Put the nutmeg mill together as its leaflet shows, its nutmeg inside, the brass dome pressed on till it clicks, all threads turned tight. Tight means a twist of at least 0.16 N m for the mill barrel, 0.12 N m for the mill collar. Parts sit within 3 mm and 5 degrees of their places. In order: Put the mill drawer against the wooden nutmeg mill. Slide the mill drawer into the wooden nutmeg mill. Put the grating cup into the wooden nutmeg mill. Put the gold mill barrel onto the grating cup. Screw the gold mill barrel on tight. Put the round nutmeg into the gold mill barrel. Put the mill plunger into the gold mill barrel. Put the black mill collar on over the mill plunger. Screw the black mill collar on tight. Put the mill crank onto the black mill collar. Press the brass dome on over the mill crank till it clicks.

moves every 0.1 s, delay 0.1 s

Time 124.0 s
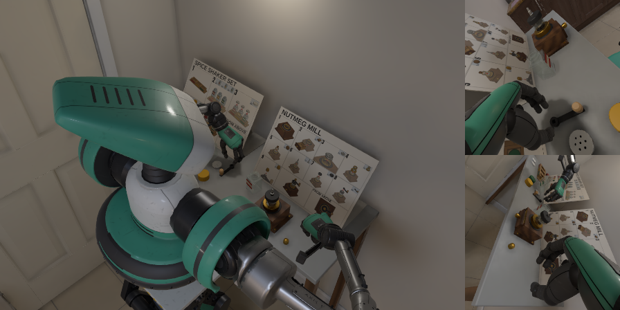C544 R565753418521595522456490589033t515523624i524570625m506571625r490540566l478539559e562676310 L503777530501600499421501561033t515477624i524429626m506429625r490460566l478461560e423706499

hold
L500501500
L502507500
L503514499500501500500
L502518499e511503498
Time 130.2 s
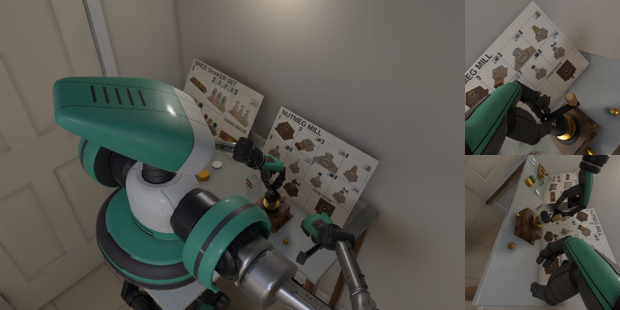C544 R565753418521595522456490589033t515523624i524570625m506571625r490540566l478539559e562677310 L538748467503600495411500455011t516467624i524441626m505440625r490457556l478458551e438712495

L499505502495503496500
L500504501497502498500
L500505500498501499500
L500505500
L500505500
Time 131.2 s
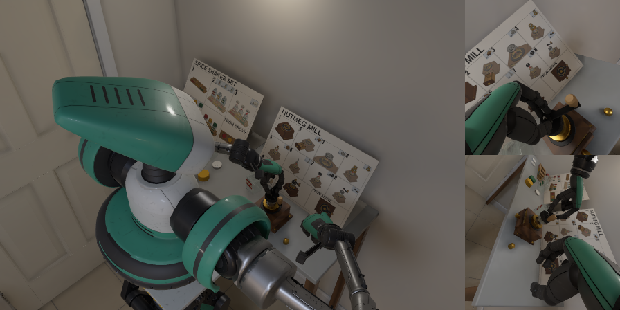C544 R565753418521595522456490589033t515523624i524570625m506571625r490540566l478539559e562677310 L538754468507599488409502459012t515467624i524441626m506439626r490457556l478458551e432713494

hold
hold
L499502500
L499504500501498500500
L500503499501493501500
L501501498502489501500
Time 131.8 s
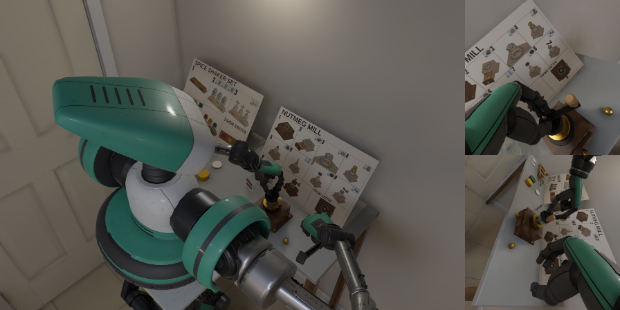C544 R565753418521595522456490589033t515523624i524570625m506571625r490540566l478539559e562677310 L538755468507599489409502458012t515467624i524441626m506439626r490457556l478458551e432714494

L501500497502485501500m499511495
L500500498502483501500
L500500499502483501500e513506493
L500500499501485500500
L500500499500489500500
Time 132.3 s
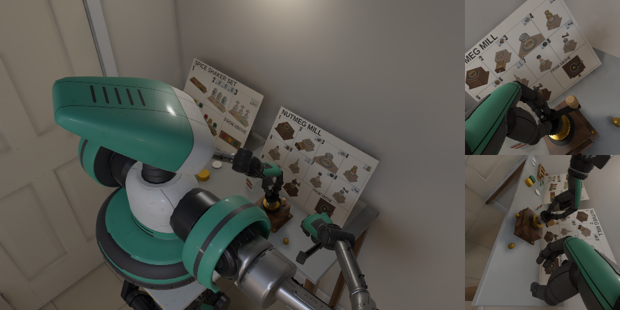C544 R565753418521595522456490589033t515523624i524570625m506571625r490540566l478539559e562677310 L538755467508599494422502438011t514467624i524441625m506439625r490457556l478458551e438718490

L500500499500493500500
hold
hold
hold
Le497513488
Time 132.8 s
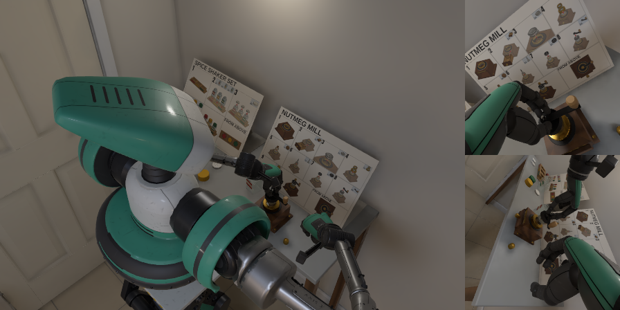C544 R565753418521595522456490589033t515523624i524570625m506571625r490540566l478539559e562677310 L538755467509600495432502427011t514467624i524441625m506439625r490457556l478458551e440719488

Le495526475
L500500499e495530467
Le496529464
Le497527461
L500500499t503483495e499525458
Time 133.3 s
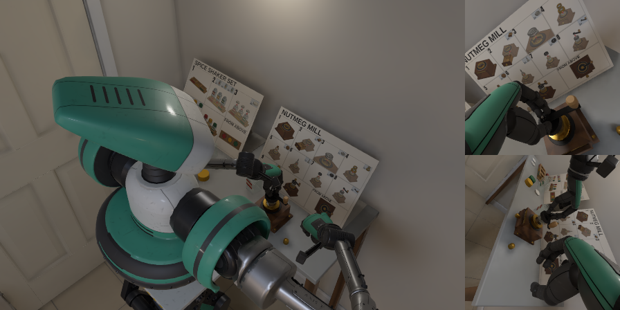C544 R565753418521595522456490589033t515523624i524570625m506571625r490540566l478539559e562677310 L539755467508600495432502427011t514467624i524441625m506439625r490457556l478458551e438730476

Le501522455
Le502518453
L500499499e504514452
Le503508466
hold
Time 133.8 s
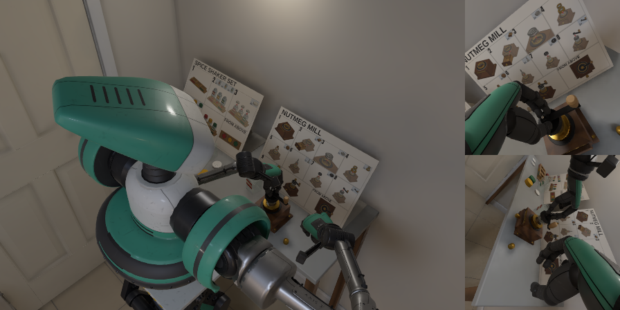C544 R565753418521595522456490589033t515523624i524570625m506571625r490540566l478539559e562677310 L539755467508599495432502427011t515467624i524441625m506440625r490457556l478458551e439741453

hold
L500500500
hold
hold
R494509507499502502500e492537499 L500499499t501484495i499508497m500509497
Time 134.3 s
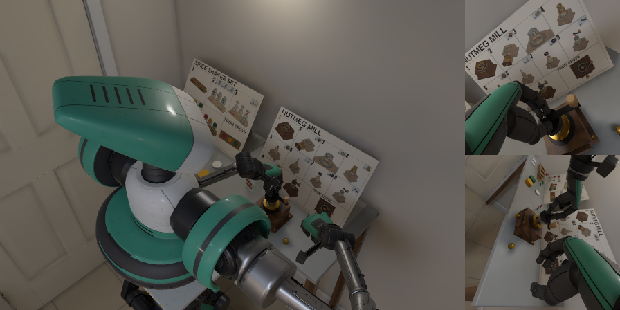C544 R565753418521595522456490589033t515523624i524570625m506571625r490540566l478539559e562677310 L538755467509600495432502427011t515467624i524441625m506440625r490457556l478458551e439742449

R488520516498503504500 Lt500493498i499504499m500504499e500499507
R481530525496506507500 Lt500501500i500499500m500500499
R476537531494508509500 Lm500499500
R475539535491509511500 Lt500502500i500498500m500499500
R476538533489509512500 Lt500502500i500498500m500498500
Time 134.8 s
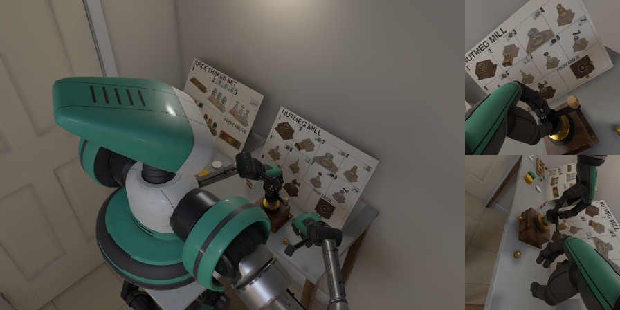C544 R559763426515598516462491592033t515523624i524570625m506571625r490540566l478539559e555708316 L539755467509600495432502427014t515468625i524440626m506438625r490457556l478458551e439742451

R480531526490507509500 Lt500504500i500496500m500497500
R486523517494504505500 L499498500t500508500i500490500m500490500r500502503l501502503
R493512508 L499491500m500492500r500503504l500501503e503497510
R498504502 L498483501501501500500r500502506l500501504e503494518
R500500500500500500500 L487479507503506499500m501499500l500501502e489495521
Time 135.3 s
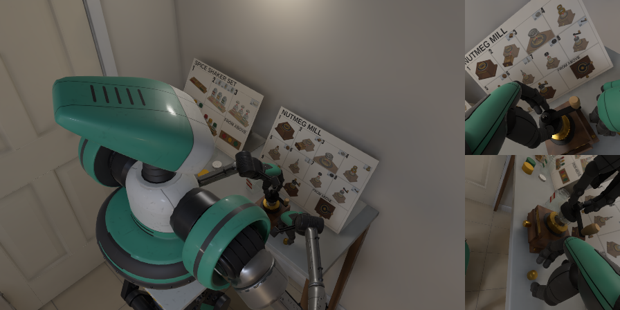C544 R548779439500600500473500596033t515523624i524570625m506571625r490540566l478539559e550725333 L538754467508600495432502427030t515476625i524431626m506429626r490459559l478459553e439741453

L475481514505513497500l501502504e469496521
L464490519508519494500r500500502
L460497520511524492500r500500502l501501503
L460502518514526491500r500500502
L462503517515526492500r500500502l500500502
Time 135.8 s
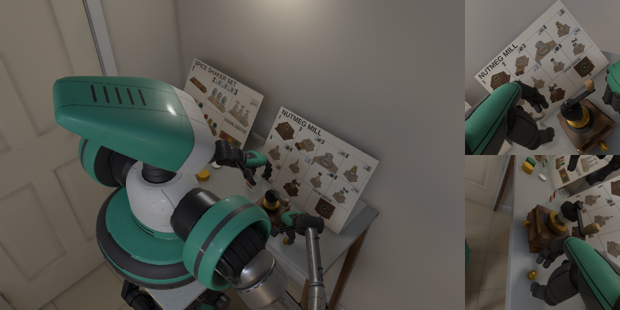C544 R548780439500600500473500596033t515523624i524570625m506571625r490540566l478539559e550725333 L525747475516599504416516449034t515477625i524429626m507428626r490460564l479461558e418738464

L464504517514527496500r500500502
L466505518513527500500
L465506520512527505500
L464507521510527509500
L461507523508527511500
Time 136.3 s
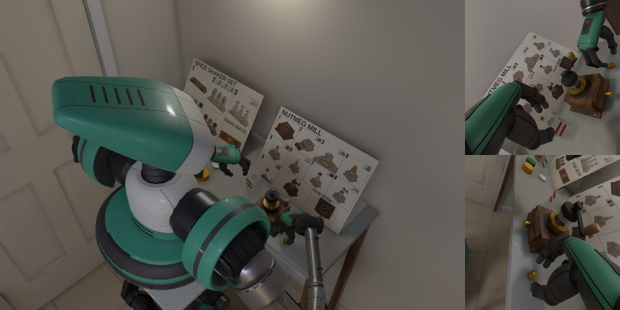C544 R548779439500600500473500596033t515523624i524570625m506571625r490540566l478539559e550725333 L506749484527595518404527501034t515477625i524429626m507428626r490460566l478461560e386710480

L460508524508525511500
L465509522507518508500
L474509516504512504500
L485507509502506502500
hold
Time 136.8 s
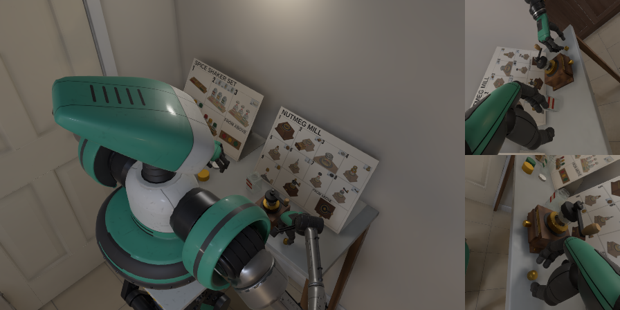C544 R548780439500600500473500596033t515523624i524570625m506571625r490540566l478539559e550725333 L488753494521595522409511541034t515477625i524429626m507428626r490460566l478461560e380677490

hold
hold
R501506501
R501513501
R500515501
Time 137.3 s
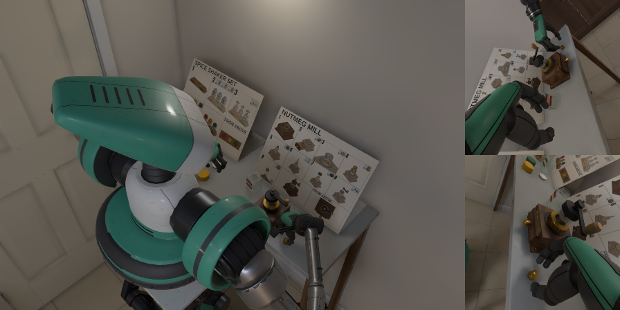C544 R548780440500600500473500596033t515523624i524570625m506571625r490540566l478539559e550725334 L487754495520595522410510542034t515477625i524429626m507428626r490460566l478461560e379676490

R500514500
R500512500
R500509500
R500505500
Ri500501500
